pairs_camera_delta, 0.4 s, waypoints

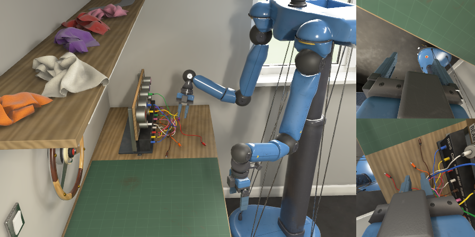R 23 -17 1984, -18 98 10, -98 -19 10, 27. L 243 325 1427, 3 88 48, -26 -45 85, 94. Base. Camera 1958, -3 -88 -48

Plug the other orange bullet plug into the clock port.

R: position x=-15 y=+91 z=+11 rotation rx=+1.1 ry=-20.0 rz=-19.2 | L: position x=+0 y=+0 z=+0 | base forward=+0 left=+0 turn_left=+0.0
